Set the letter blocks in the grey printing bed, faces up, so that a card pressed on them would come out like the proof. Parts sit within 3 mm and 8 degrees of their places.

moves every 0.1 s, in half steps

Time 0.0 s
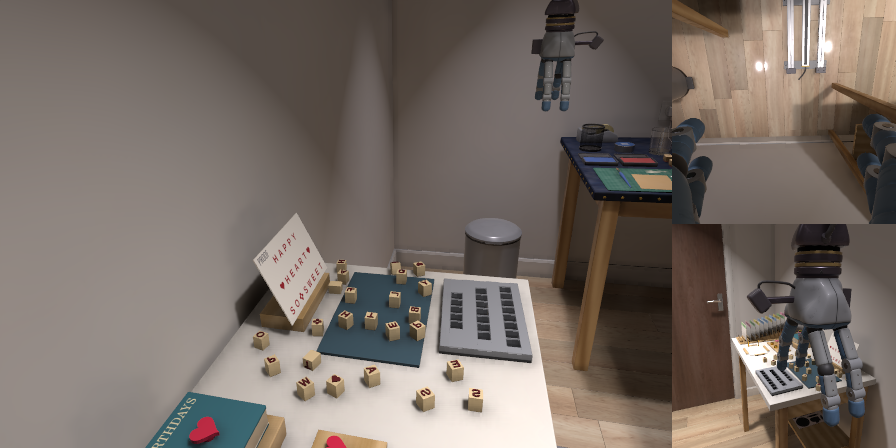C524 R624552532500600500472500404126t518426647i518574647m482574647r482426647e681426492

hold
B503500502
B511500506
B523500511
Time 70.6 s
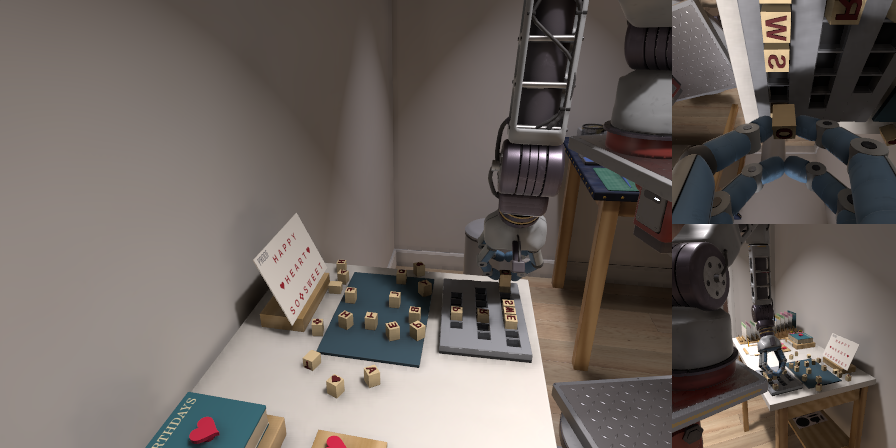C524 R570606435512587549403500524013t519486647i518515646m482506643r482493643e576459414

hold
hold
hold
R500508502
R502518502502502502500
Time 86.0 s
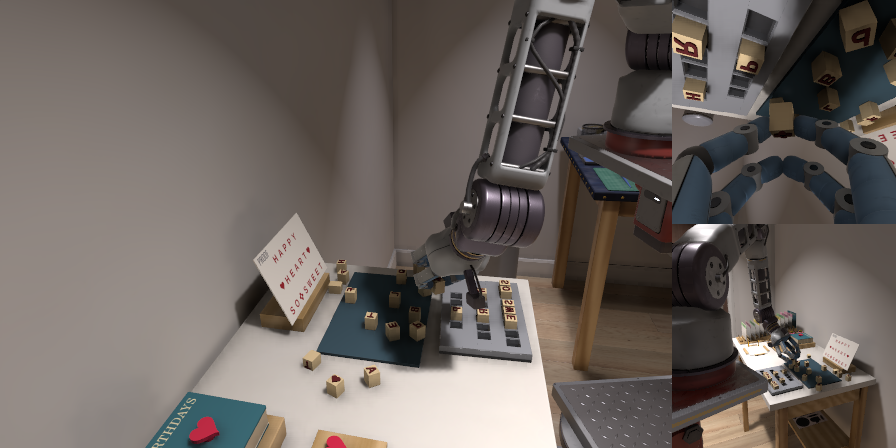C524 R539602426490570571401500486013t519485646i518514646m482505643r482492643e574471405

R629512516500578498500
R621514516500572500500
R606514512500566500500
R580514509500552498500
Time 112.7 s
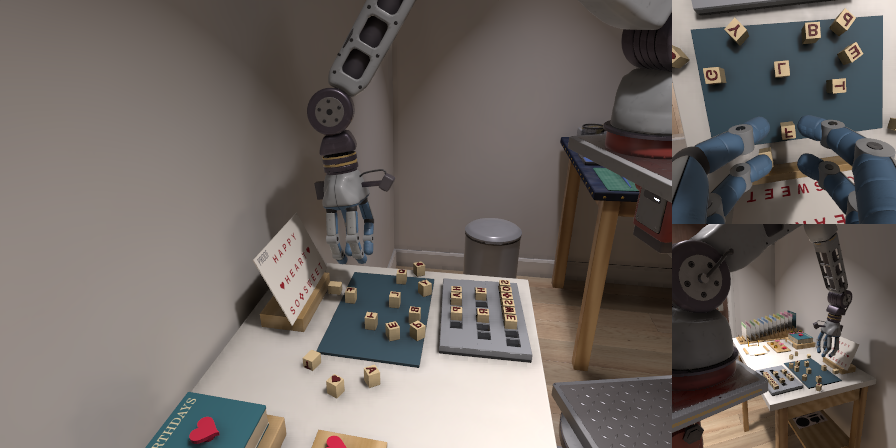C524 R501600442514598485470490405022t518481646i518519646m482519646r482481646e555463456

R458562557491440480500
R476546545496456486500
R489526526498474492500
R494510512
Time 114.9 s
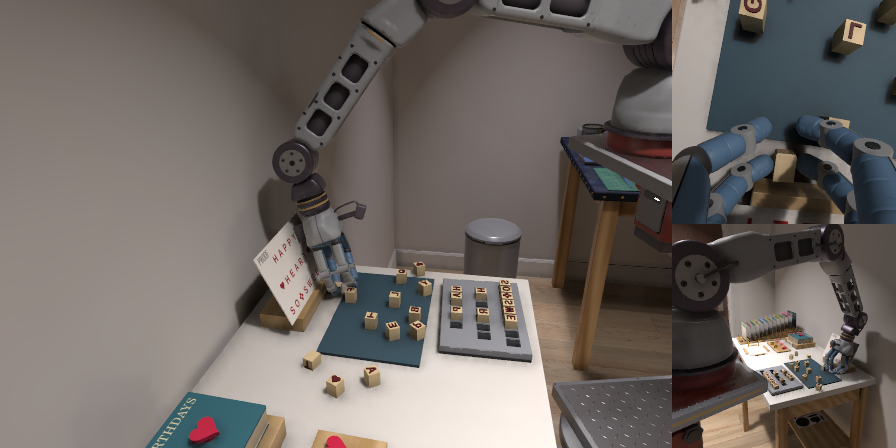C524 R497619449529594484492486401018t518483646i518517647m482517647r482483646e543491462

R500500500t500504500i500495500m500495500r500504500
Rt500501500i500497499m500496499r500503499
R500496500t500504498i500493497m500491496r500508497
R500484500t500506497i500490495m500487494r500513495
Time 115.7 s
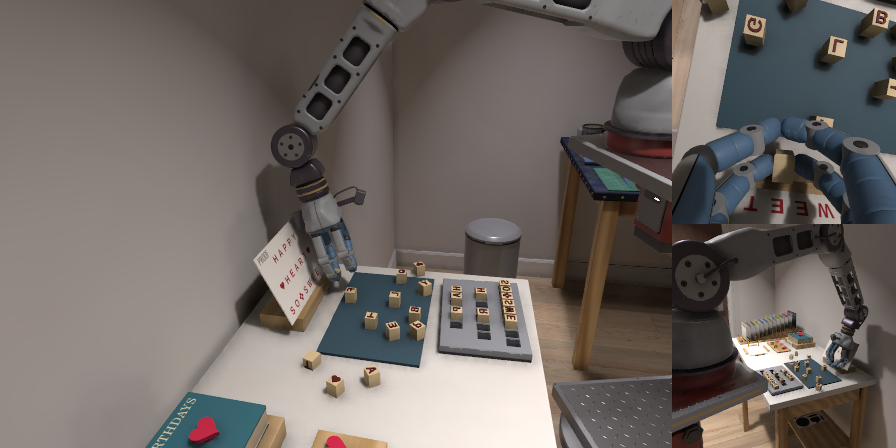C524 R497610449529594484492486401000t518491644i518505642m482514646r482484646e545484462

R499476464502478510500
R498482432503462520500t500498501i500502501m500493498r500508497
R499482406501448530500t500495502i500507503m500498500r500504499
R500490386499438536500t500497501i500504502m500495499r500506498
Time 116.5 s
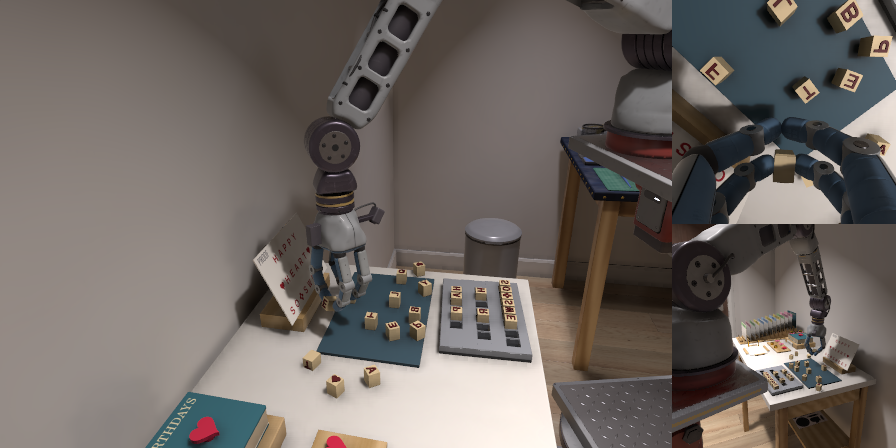C524 R496607415499600490561493421000t518491644i518506643m482514646r482485646e554472439

R502516454491470516500
R499510478494484508500
R500504492
hold
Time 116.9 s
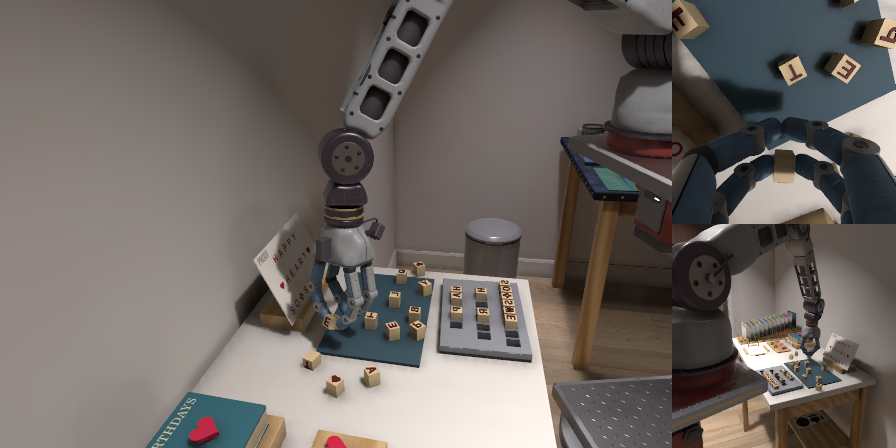C524 R496609409493599486572495431000t518492644i518505642m482514646r482485646e555473436

hold
hold
R500512500t501500500i500499500m500490496r500510496
R500524500t500498501i500502501m500492497r500508497
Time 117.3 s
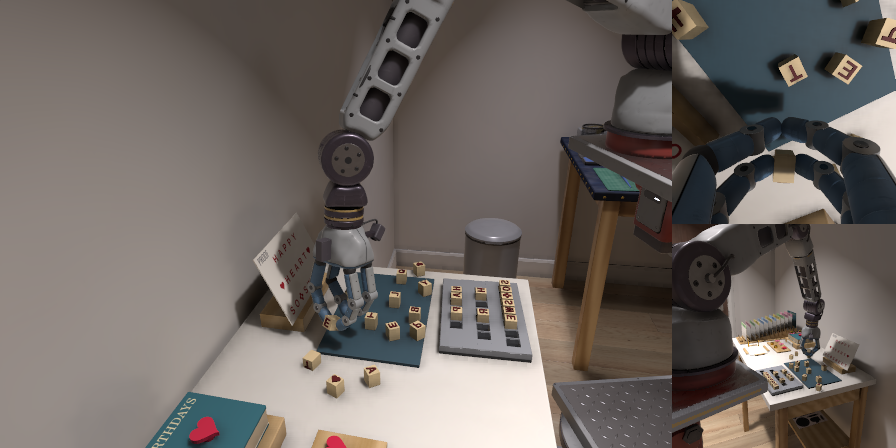C524 R496611409494599486572494430000t519491644i518506643m482514646r482485646e555473436

R500536500t500497501i500503502m500494498r500506498
R500536500t500497501i500504501m500495498r500505498
R502532500t500497501i500504502m500496499r500504499
R500520500i500504501m500497499r500504499
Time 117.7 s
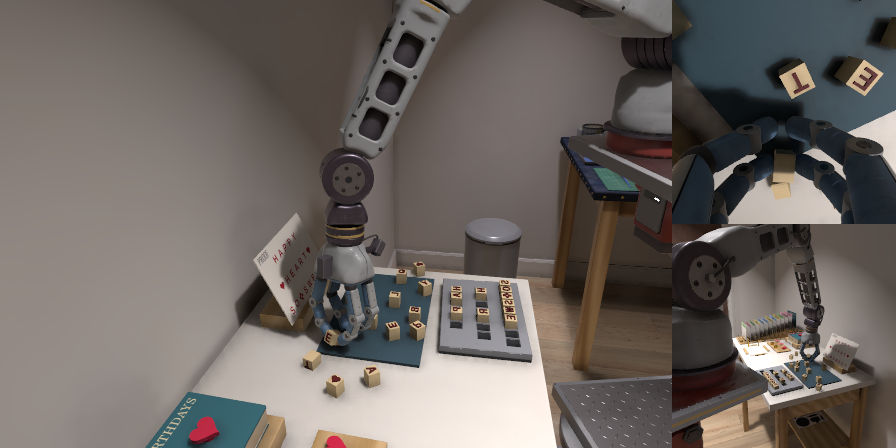C524 R496617409494599486572494430006t518488645i518510645m482515646r482484646e553478435

R502510502502498498500r500503499
R504504506504498496500t500499500m500497499
R506500508506500494500i500501500
R506500508506500494500m500498499r500503499
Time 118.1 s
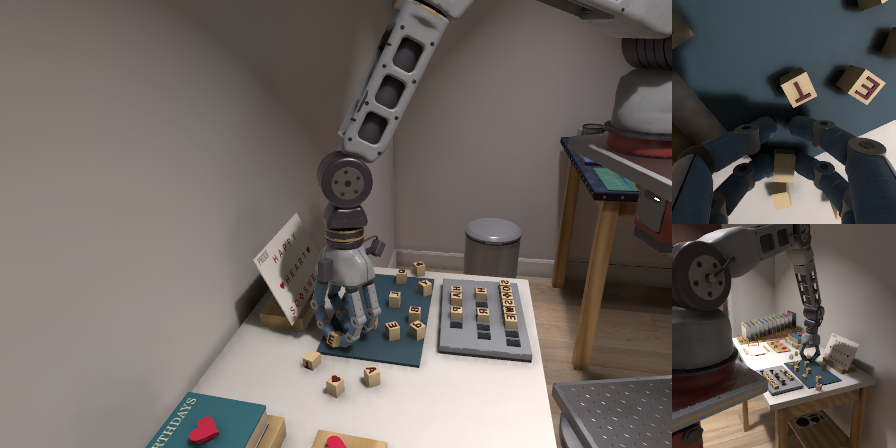C524 R497618410497599488572494431009t518487645i518512645m482515646r482484646e552480435

R506502506506500494500i500501500
R506502508508500494500
R506502506510500492500
R506502506510498492500r500502499
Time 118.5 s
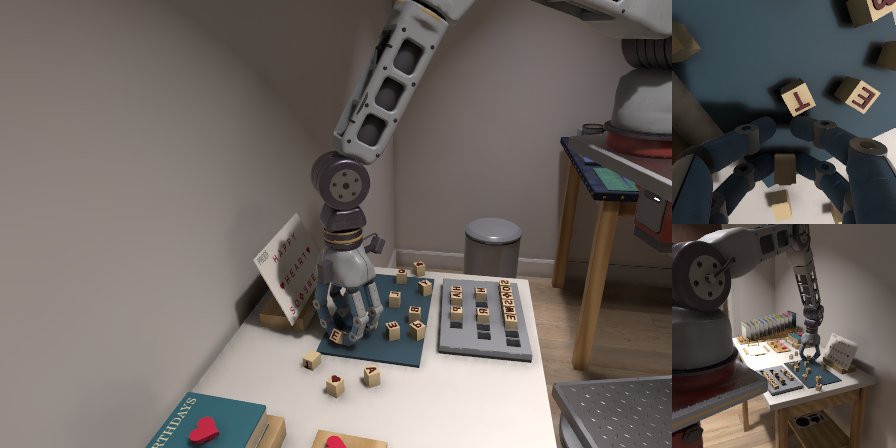C524 R498618411502600494572494431010t518487645i518513645m482516646r482484646e552481434

R508504508508500492500t500499500
R506502508506500494500
hold
R502500502
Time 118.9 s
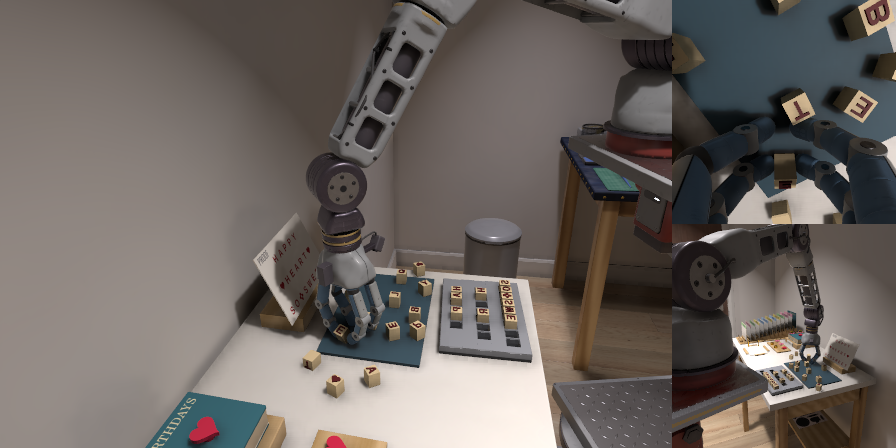C524 R499619412505600497572494431011t518486645i518513645m482516646r482484646e552482434

hold
hold
hold
hold
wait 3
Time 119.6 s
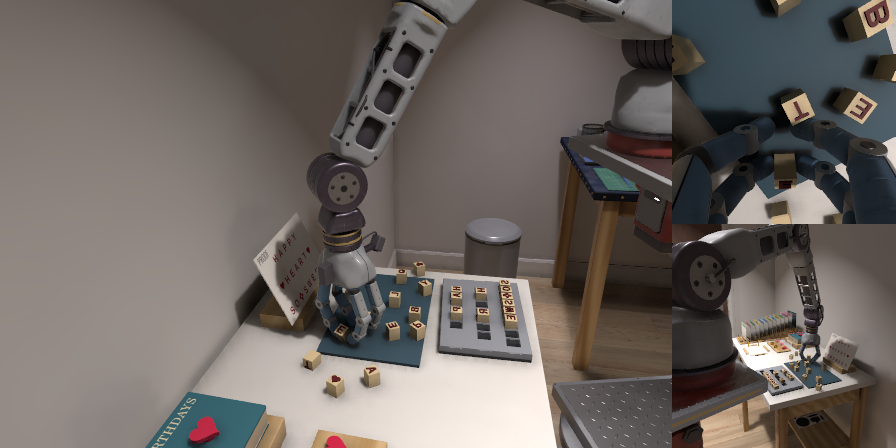C524 R499619413505600497572494431011t518486645i518513645m482516646r482484646e552482434

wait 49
R500502500t500500501i500501501
Rt500498501i500503501m500501500r500499500
Rt500495501i500506501m500504500r500496501
Rt500494501i500507501m500505501r500495501
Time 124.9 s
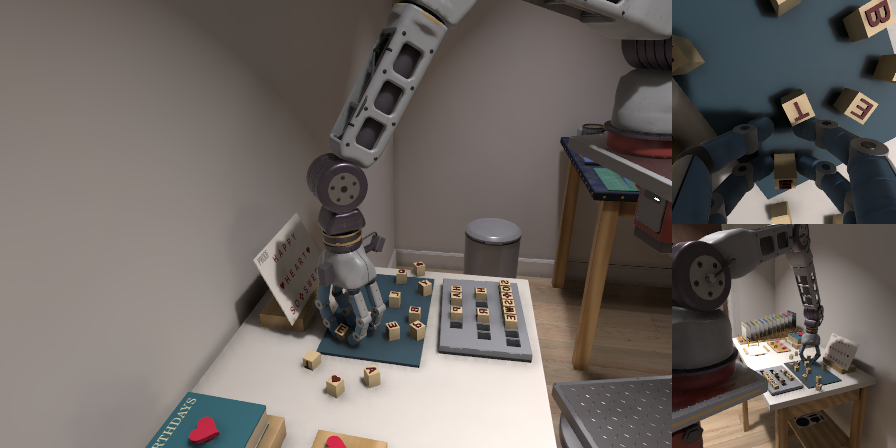C524 R499619413505600497572494431016t518483646i518515646m482517646r482483646e552482434

R500498500m500504500
R500494500r500496500
R500484500t500499500m500501500
R500472500r500499500
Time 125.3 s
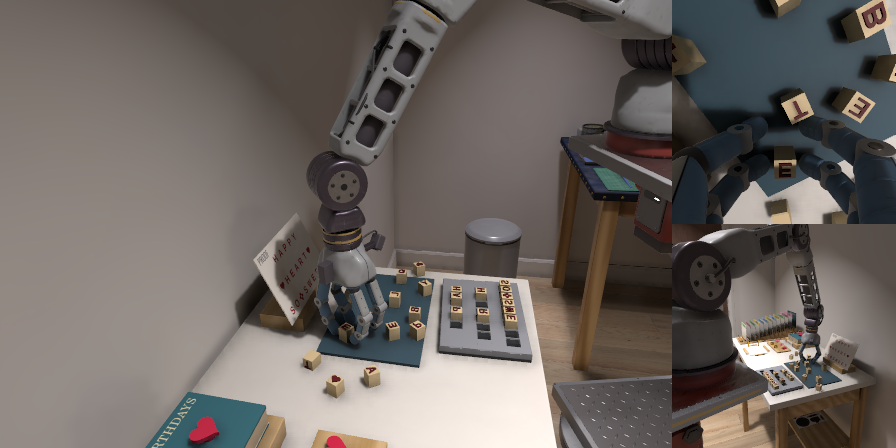C524 R500618413505600497572494431025t518479647i518520647m482521646r482479646e552481434

R500462500
R498456500500502500500
R498468500498512504500
R496484500494526506500
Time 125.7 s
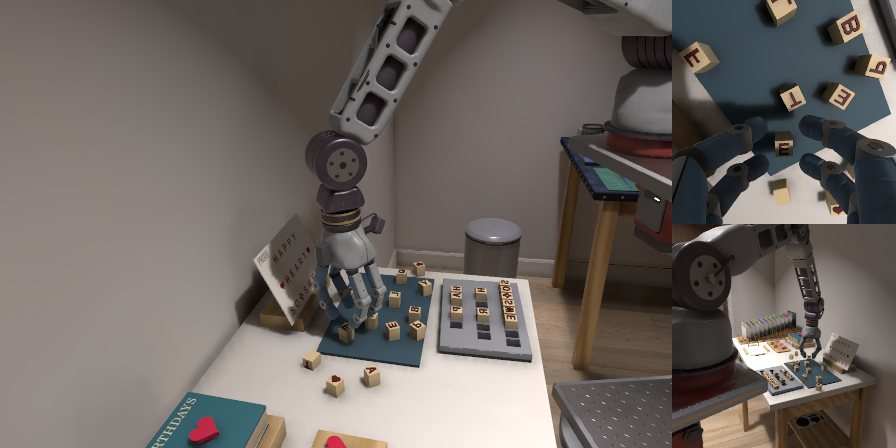C524 R499610412504600496570495428025t518479647i518520647m482521647r482478646e554475435

R494492502492546512500
R490490502491562518500
R490490500491568522500
R492494500493568522500
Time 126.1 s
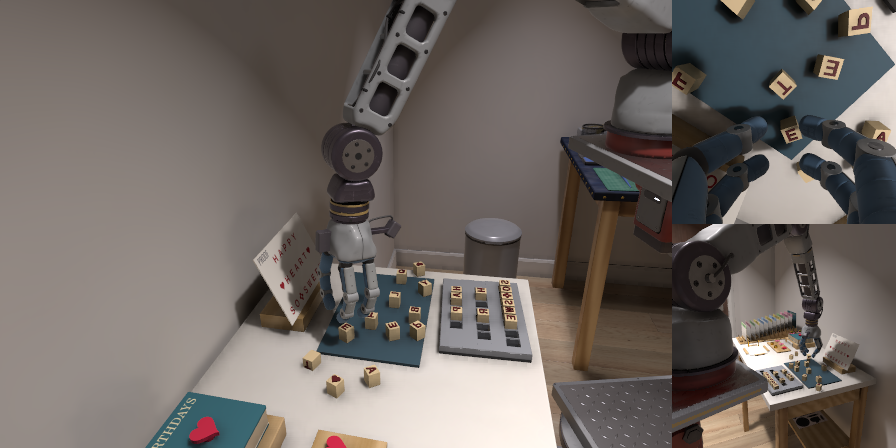C524 R497608413490599492538496408025t518479647i518520647m482521647r482479646e556470436

R494494498497562520500
R496496498499552516500
R496498496500542514500
R498496498502538514500
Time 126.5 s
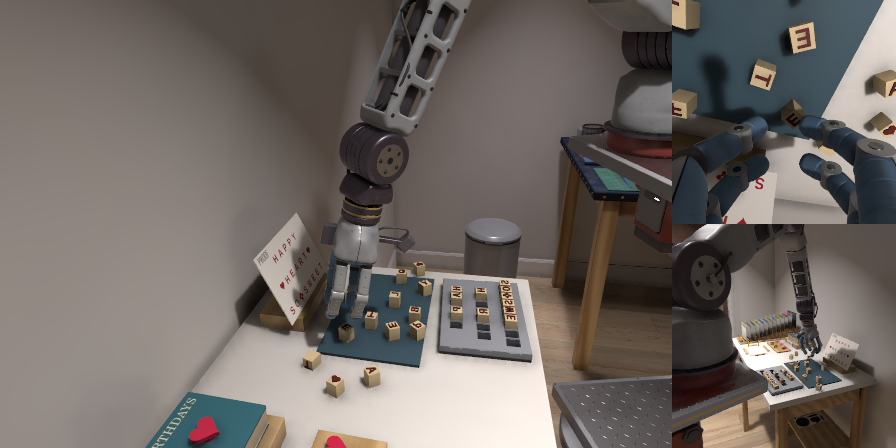C524 R496607413476597497502497400025t518479647i518520647m482521647r482479646e559467433

R498498498502538512500
R498498496502540512500
R496500498504544514500
R498500496506544514500
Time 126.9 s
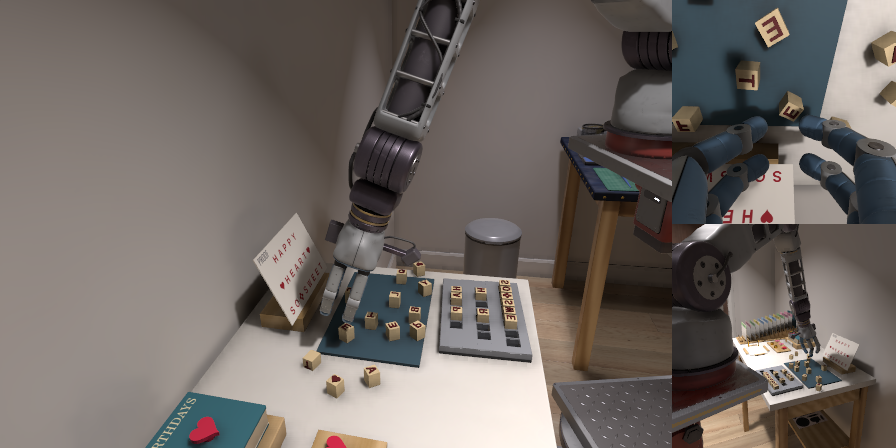C524 R495607413468594507475499403025t518479647i518520647m482521647r482479646e561467428

R496500496507546516500
R496502494509552516500
R498502494511560518500
R498504492510554514500
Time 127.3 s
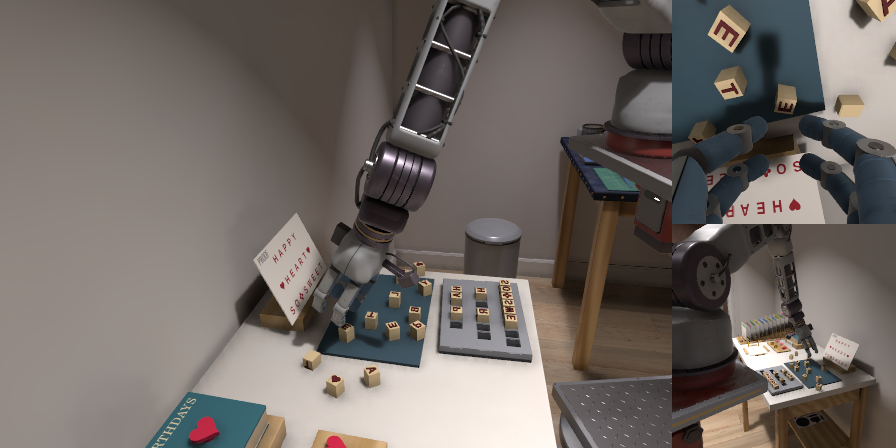C524 R494607412464590525442500418025t518479647i518520647m482521647r482479646e562472421

R500502494510540510500
R500502498506522506500
hold
hold
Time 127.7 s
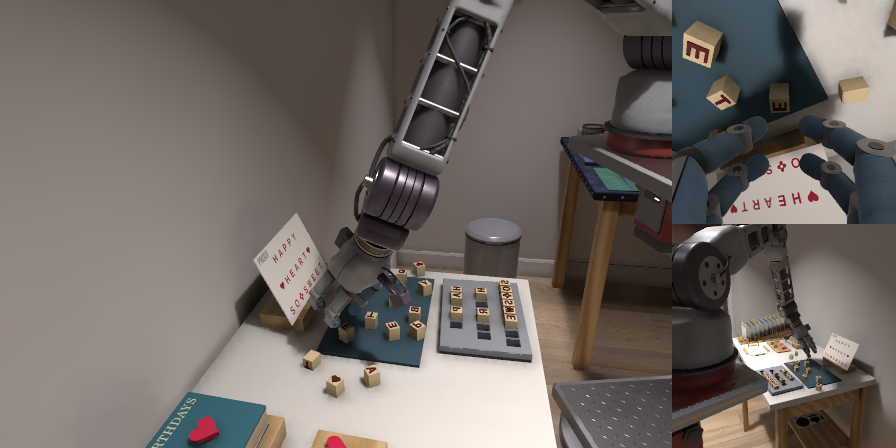C524 R494607412465587536428500431025t518479647i518520647m482521647r482479646e563475417

hold
R502512502500498498500
R502522504500496498500
R502530506
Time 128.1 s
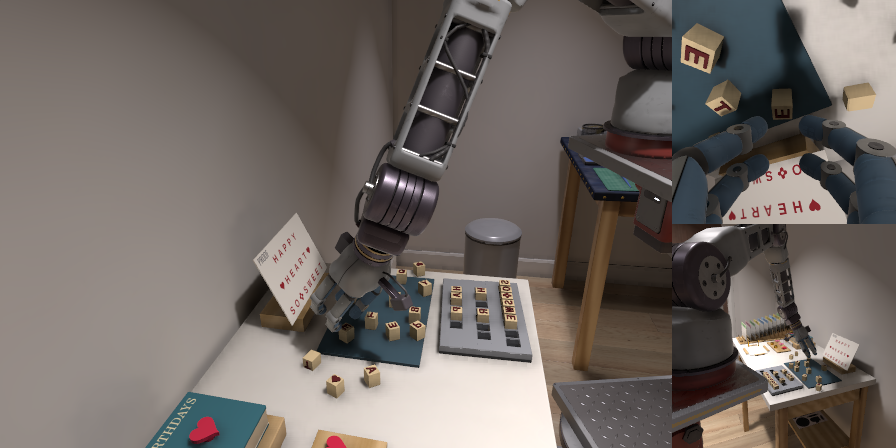C524 R494610412465587535429500429025t518479647i518520647m482521647r482479646e562477417

R502528502
R500524500
R500516500
R498508500
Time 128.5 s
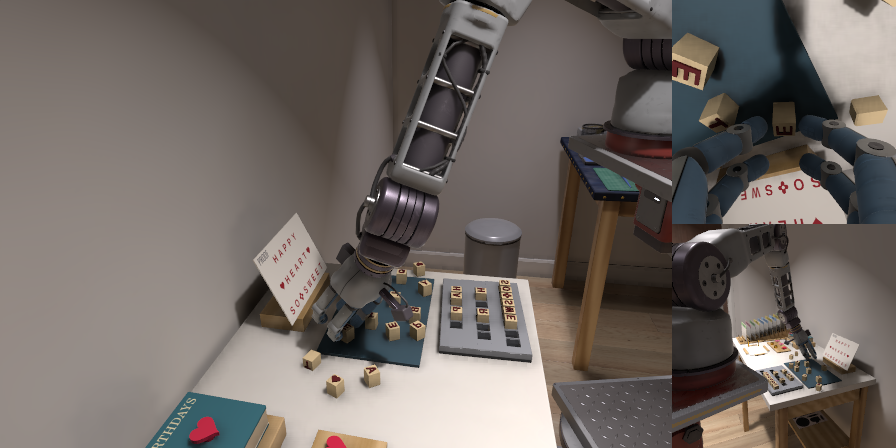C524 R495614412465587535429500429025t518479647i518520647m482521647r482479646e561480416

hold
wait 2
Rt500504500i500497500m500497500r500503500
R502502500t500505500i500495500m500495500r500505500
Rt500505500i500495500m500495500
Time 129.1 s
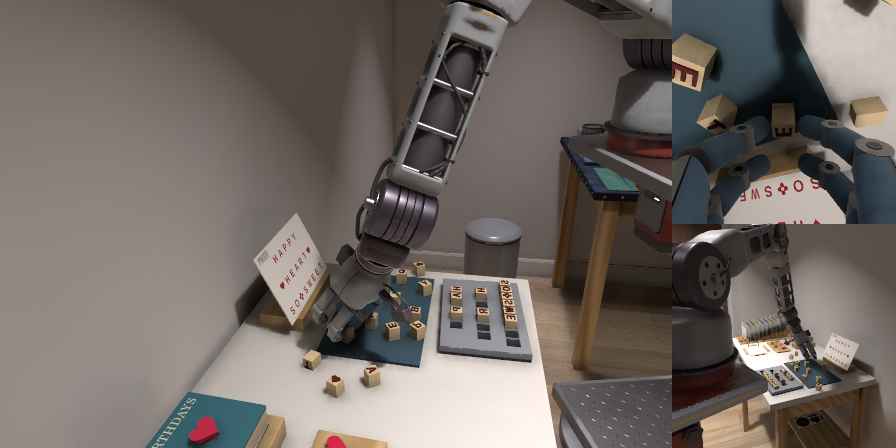C524 R495615412465587535429500429020t518482647i518518647m482519647r482481647e561481416

R502500498t500505500i500495500m500495500r500505500
R500496498i500496500m500495500r500505500
R500494500t500503499i500496499m500497499r500503499
R500486502t500506497i500491496m500493497r500506497
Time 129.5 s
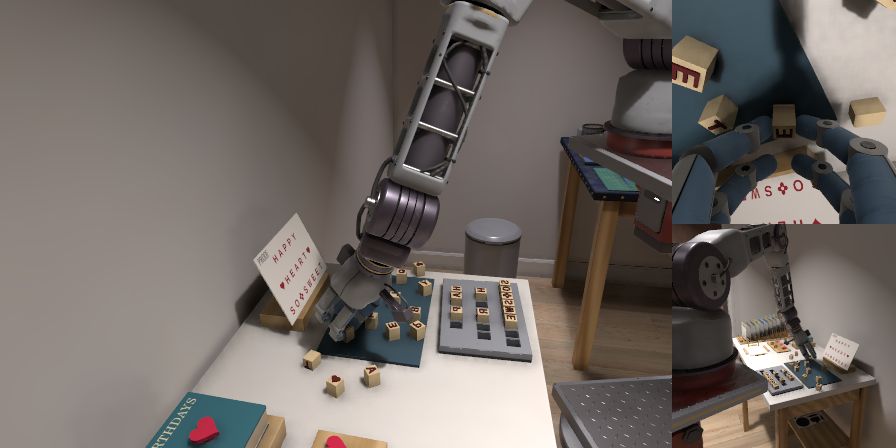C524 R495614412465587535429500429015t518485647i518516647m482513646r482486646e561480416

R500476500t500509496i500486494m500490495r500510495
R500462500
R502460500500502500500t500510496i500486494m500493497r500507497
R516468499500508500500r500504499
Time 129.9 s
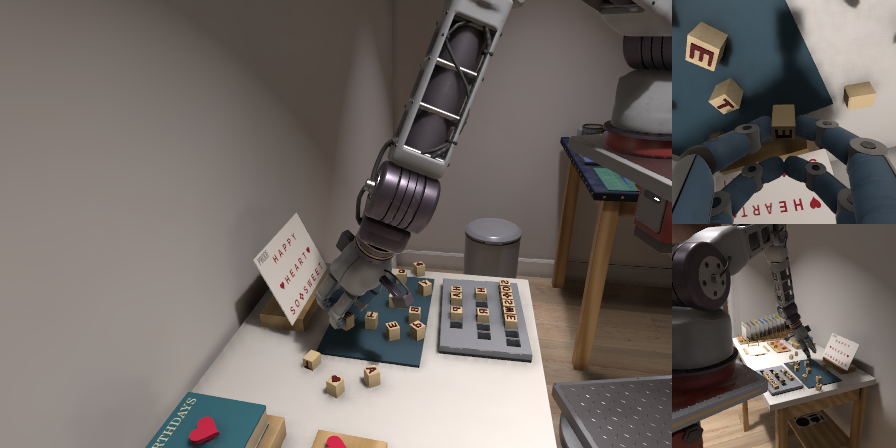C524 R495608412465587535429500430013t518486647i518515646m482506643r482493643e563475417

R536482497500516500500i500486495m500496499
R566486496502530500500
R590484495502540500500
R610486494500548500500
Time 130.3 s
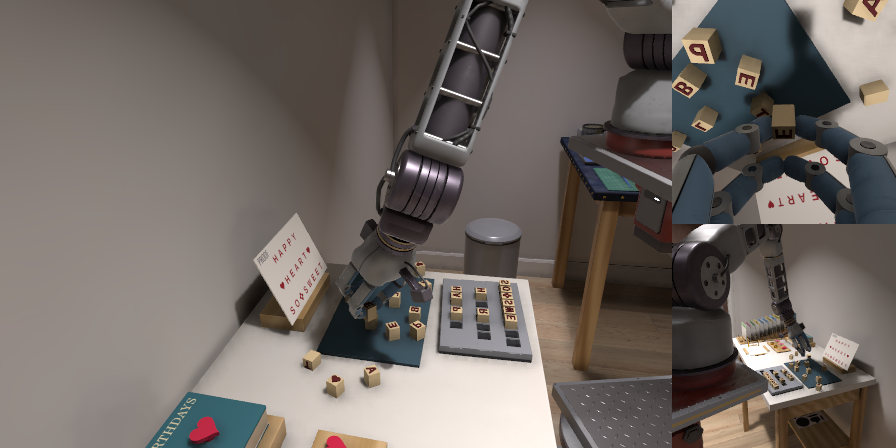C524 R507604412472587542417500444013t518486647i518515646m482506643r482493643e567470414

R620490494500554500500
R626496492500556500500
R626500492500556498500
R626504492500556498500
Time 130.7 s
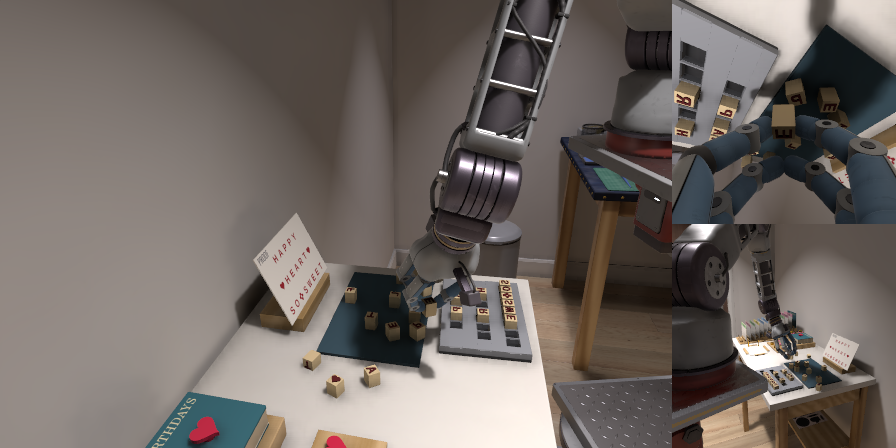C524 R532603410489587549402500478013t518486647i518515646m482506643r482493643e575465408

R624510492500554498500
R614514492500550500500
R600516495500546500500
R576516495500536498500
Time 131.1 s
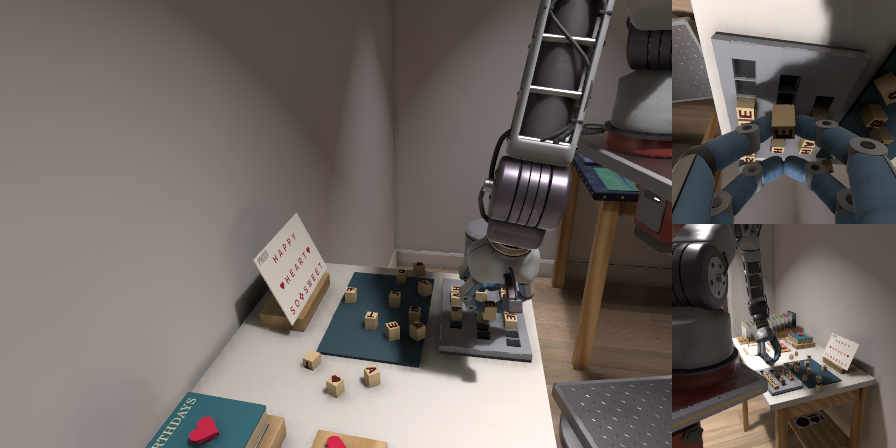C524 R556605409506586550401499513013t518486647i518515646m482506643r482493643e580464404

R554512496500524498500
R526506497500514498500
R510502500
hold
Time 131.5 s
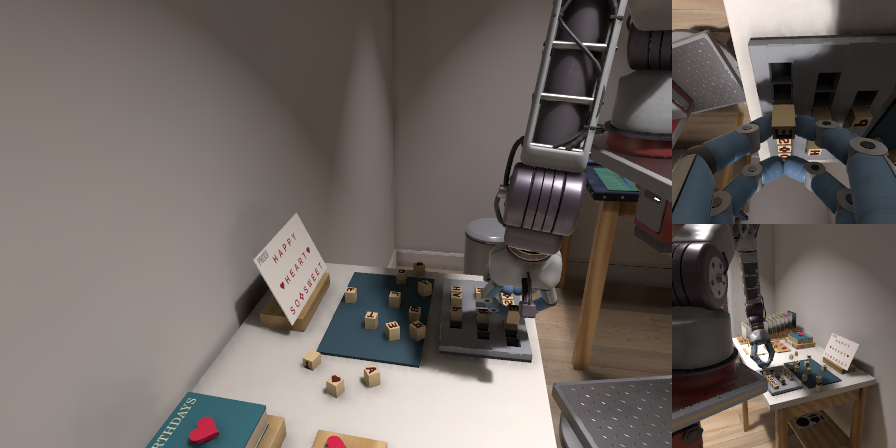C524 R563607408512586549403500525013t518486647i518515646m482506643r482493643e581465402

R500500500
hold
R500508498
R502516498498500498500
R502522498
